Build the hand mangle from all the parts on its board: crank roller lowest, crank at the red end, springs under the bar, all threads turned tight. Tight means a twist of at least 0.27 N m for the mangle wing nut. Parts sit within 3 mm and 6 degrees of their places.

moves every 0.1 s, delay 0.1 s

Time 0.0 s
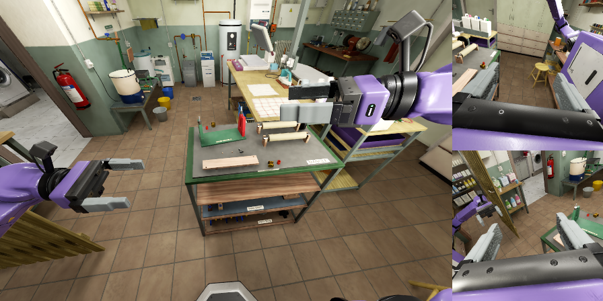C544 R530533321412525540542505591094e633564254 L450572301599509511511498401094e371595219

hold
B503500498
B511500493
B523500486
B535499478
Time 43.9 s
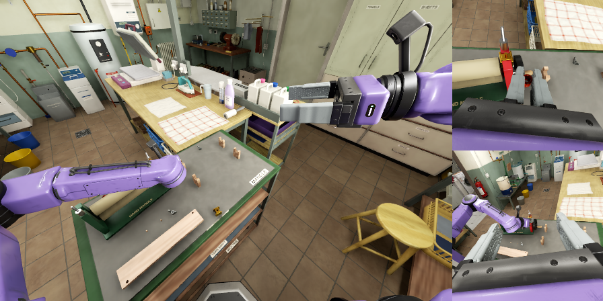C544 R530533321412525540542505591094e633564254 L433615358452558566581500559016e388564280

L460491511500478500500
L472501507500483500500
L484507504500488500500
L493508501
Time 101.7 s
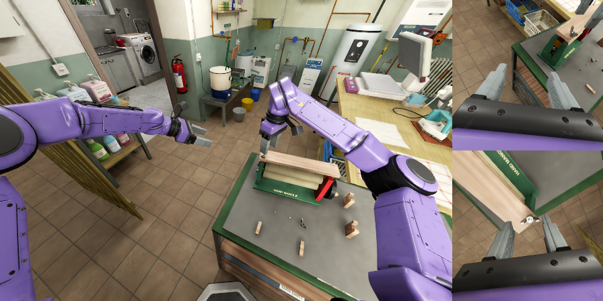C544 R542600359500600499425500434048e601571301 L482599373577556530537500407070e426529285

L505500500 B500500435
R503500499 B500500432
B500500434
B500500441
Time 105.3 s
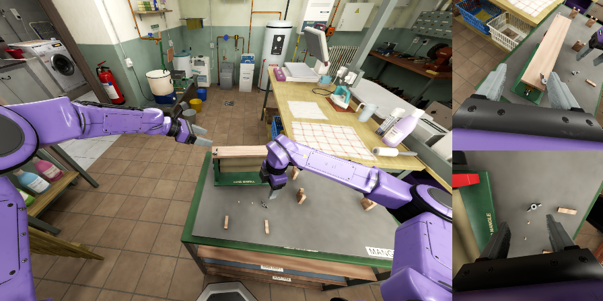C544 R543634332500600500532500405062e615584289 L482599373577557530537500407070e424529284

R500535492500480501500
R500530495500485500500
R500522498500490500500e500509498
R500512499500494500500e500508498
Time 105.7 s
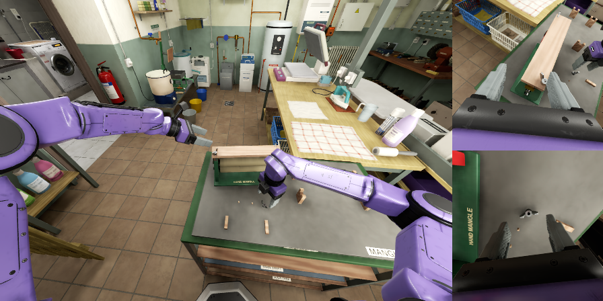C544 R543645329500600500551500414062e616587288 L482599373577557530537500407070e424529284

R500505500
hold
hold
hold
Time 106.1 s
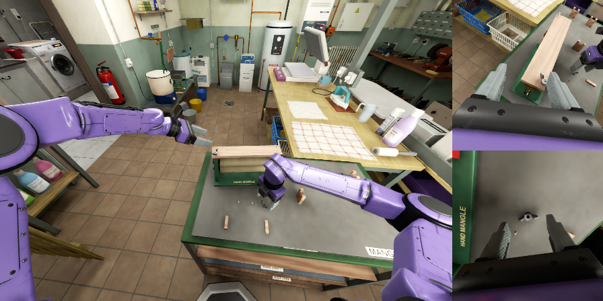C544 R543648329500600500554500416062e616589288 L482599373577557530537500407070e424529284

R500505500500501500500
R500511499
R500519499500502500500
R500523499
R501522499
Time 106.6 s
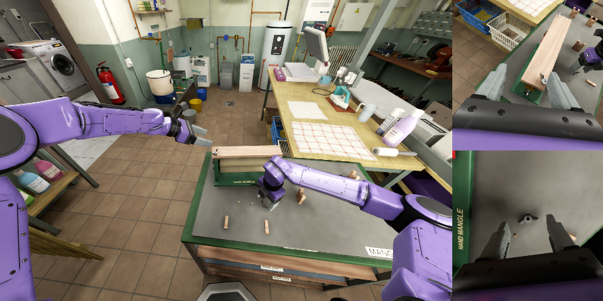C544 R543652329500600500553500415062e615591288 L482599373577557530537500407070e424529284

R501517500
R500510500
R500504500
hold
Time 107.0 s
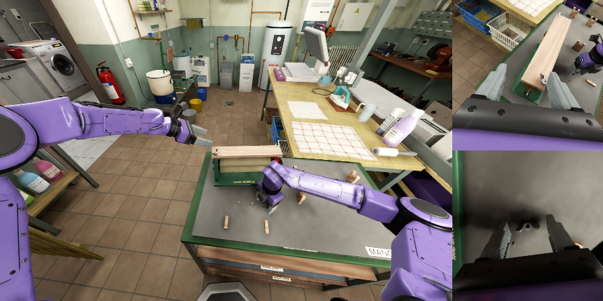C544 R543657329500600500553500415062e615592287 L482599373577557530537500407070e424529284

R500500500500500500467
hold
hold
hold
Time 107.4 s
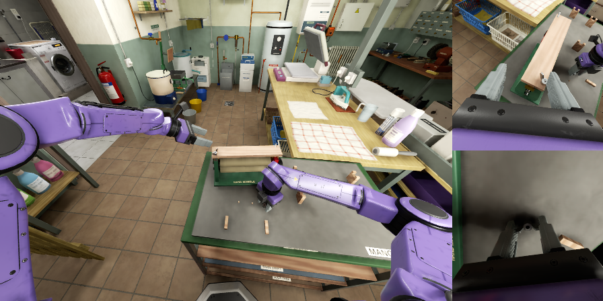C544 R543657329500600500553500415038e615592287 L482599373577557530537500407070e424529284

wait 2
R500491500
R500479500500498500500
R501460502500494500500
R501444504500490500500
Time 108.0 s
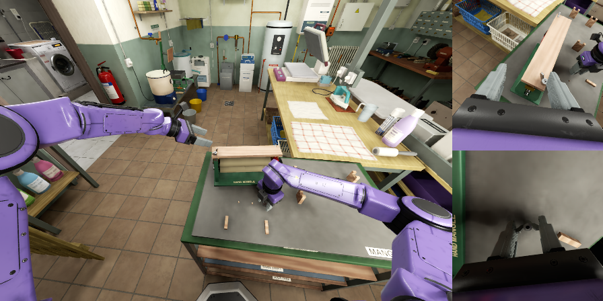C544 R543652329500600500555500416038e616590287 L482599373577557530537500407070e424529284

R502434509500486500500
R504431514500484500500
R506432521500482500500
R508434528500481500500
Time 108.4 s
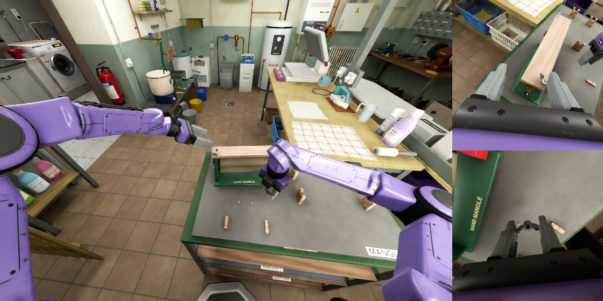C544 R544630333500600500568500427038e616580289 L482599373577557530537500407070e424529284

R510438536500480500500e488470512
R512443543500480499500e484471514
R514450550500479499500
R516457556500479500500
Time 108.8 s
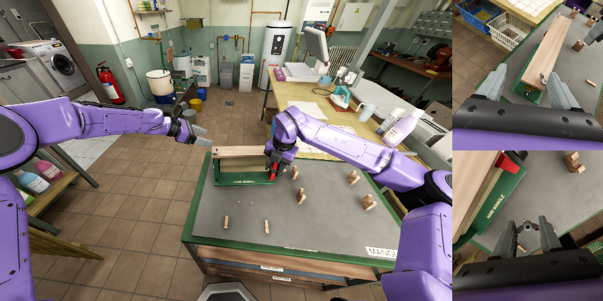C544 R548610347500600500583500444038e611569294 L482599373577557530537500407070e424529284

R517465561500478500500
R518472564501479500500
R518482562501480500500
R517492557502482500500
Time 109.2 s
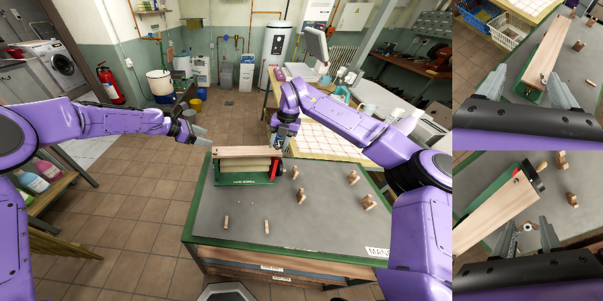C544 R553600367500600499594500466038e600561300 L482599373577557530537500407070e424529284

R512504541502486499500
R507512524501491499500
R503513510
hold
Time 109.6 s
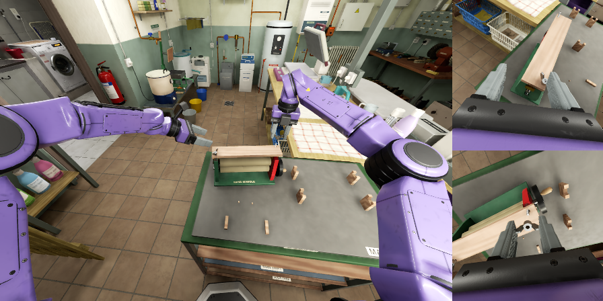C544 R556602378500600500598500478038e593561304 L482599373577557530537500407070e424529284

hold
hold
hold
R500503500501500500500
R500506500
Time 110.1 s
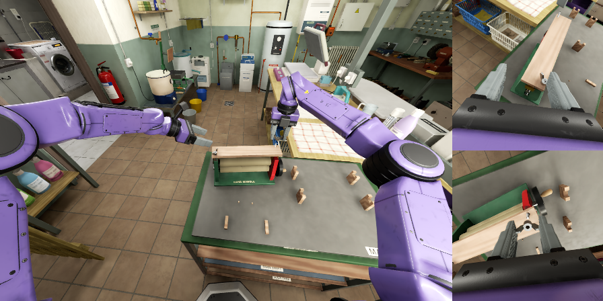C544 R556603378500600500598500479038e593561304 L482599373577557530537500407070e424529284

R500509500
R500510500
R500510500
R500510500
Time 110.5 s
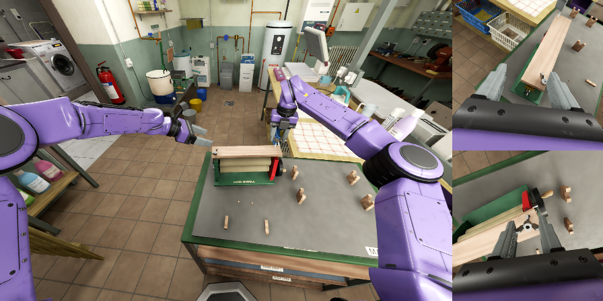C544 R556606378500600501598500479038e594563304 L482599373577557530537500407070e424529284

R500509500
R500508500
R500506500
R500505500
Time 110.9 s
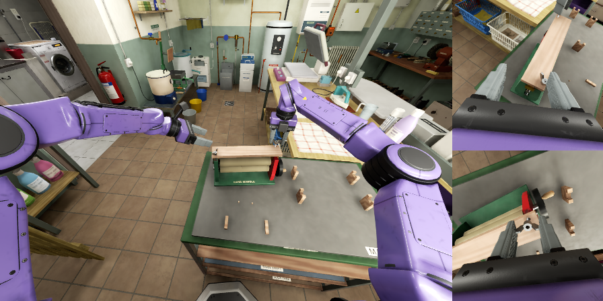C544 R556608378500600501598500479038e595564304 L482599373577557530537500407070e424529284

hold
hold
hold
hold
L501500499500502502486
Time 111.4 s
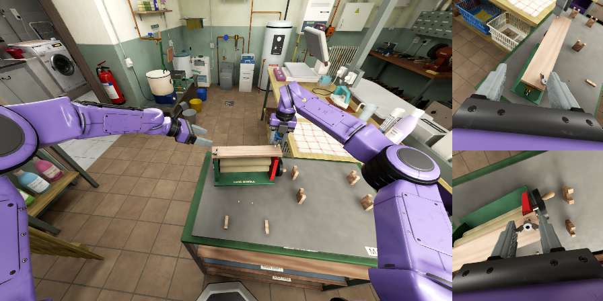C544 R556609378500600501598500479038e595565304 L482599373577557530537500407070e424529284

L502501498500504505500
L504501496501508510500
L505502494501511513500
L506502493501513516500
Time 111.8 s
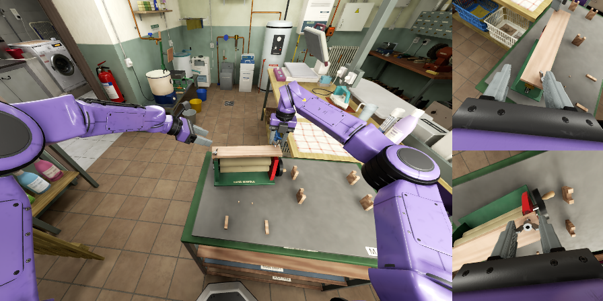C544 R556609378500600501598500479038e595565304 L483599372573563525529504405056e428528284

L507502492501514518500
L506502492501514518500
L506502492501515518500
L506502492501515518500
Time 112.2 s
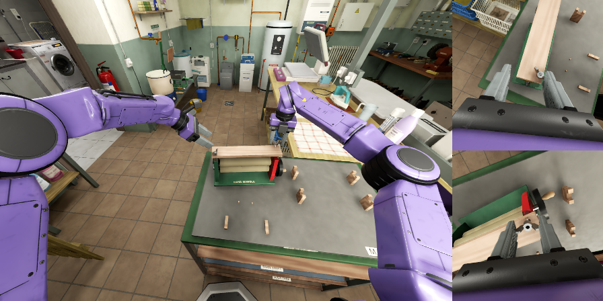C544 R556609378500600501598500479038e595565304 L485600370563577515512509401056e437527285

L506502493501515519500
L506502493501515519500
L506502493501515519500
L505501493501514518500
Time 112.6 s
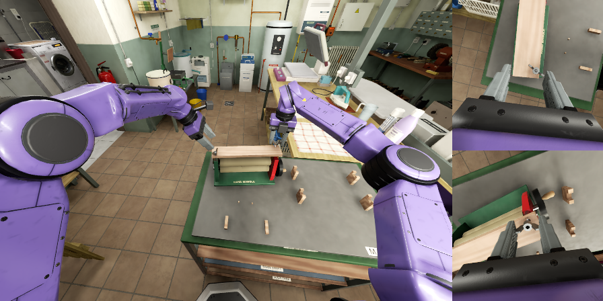C544 R556609378500600501598500479038e595565304 L487601368546588506493511401056e446528285

L505501493502515518500
L504501494502515518500
L504501494501515518500
L504502494501515518500e518508502
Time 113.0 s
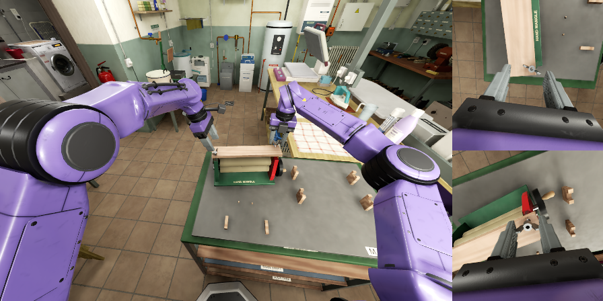C544 R556609378500600501598500479038e595565304 L489601365528596501474509404056e454529285

L503503495501514518500e514509503
L502505496501513517500e510509504
L501507497501512515500e508509505
L500507498501510512500e505507504
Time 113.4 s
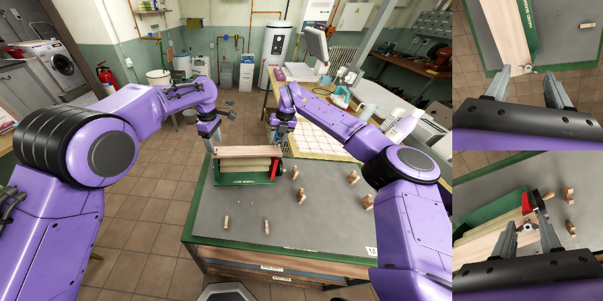C544 R556609378500600501598500479038e595565304 L490602364508600499458503409056e458532286

L499506499501507508500e503505504
L499503500500504505500e501504502
hold
hold
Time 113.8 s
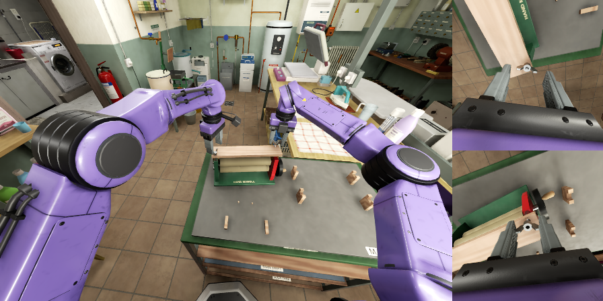C544 R556609378500600501598500479038e595565304 L490604364501600499452500412056e459534287

hold
hold
L500508500501501500500e497501502
L501516500501502500500e495504504
L501522500e492506507
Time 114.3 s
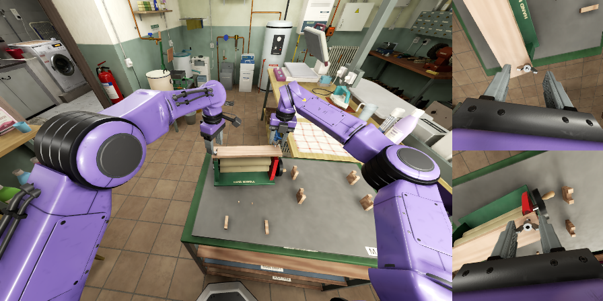C544 R556609378500600501598500479038e595565304 L490606364500600500451500413056e458534288

L501521501e491507507
L500515500e493505506
Le496502503
hold
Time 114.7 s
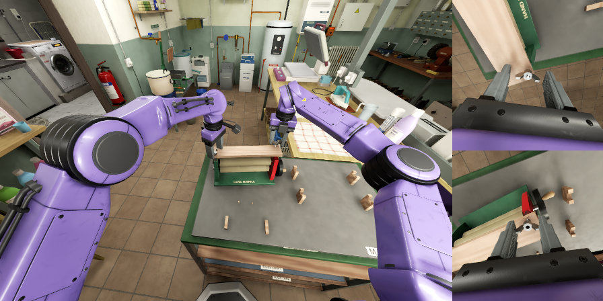C544 R556609378500600500598500479038e595565304 L490612364500600500451500413056e456536290

L500500500501500500474
hold
hold
L500499500500500500500
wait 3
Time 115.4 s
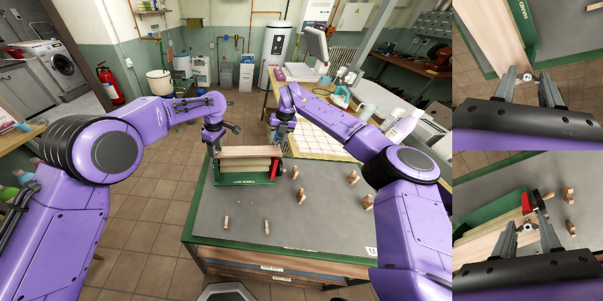C544 R556609378500600501598500479038e595565304 L490612364500600500450500413038e456536290

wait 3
L500498500
hold
hold
R500500499500477500500 L500498500500523500500
R500501499499454500500 L500498500500547500500
R500501499499440500500 L500498500500565500500
R500502500500442500500 L500498501500571500500
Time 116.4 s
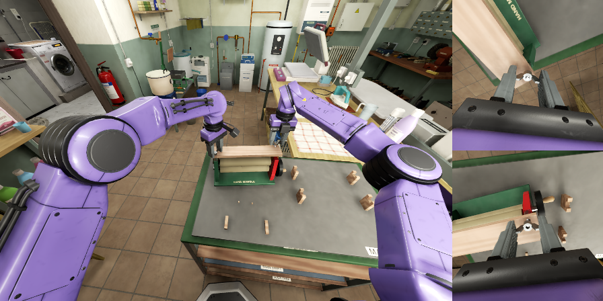C544 R556610378500600500599500517038e595563304 L490612364500600500420500439038e453537291

R500504500500460500500 L500498501500572500500e483509509
R500506500500482501500 L500498501500572500500
R500507500500515500500e501508501 L501498501500573500500
R500505500500543500500e502510500 L501498501500573500500
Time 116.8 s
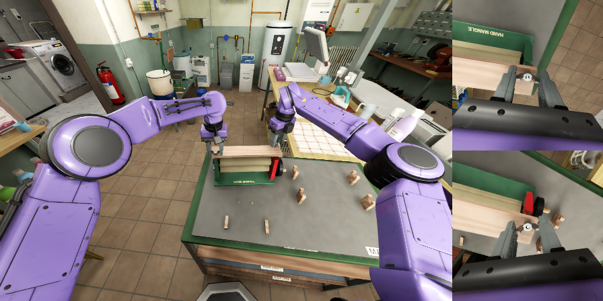C544 R557611378500600500590500545038e595563304 L490612364500600500402500517038e448539293

R500502500500562500500e501510501 L501498501500573500500
R500501500500570500500 L501498501501573500500
R500501500500573500500 L502498501501573500500
R499501500500574500500 L502498501500573500500e486514506
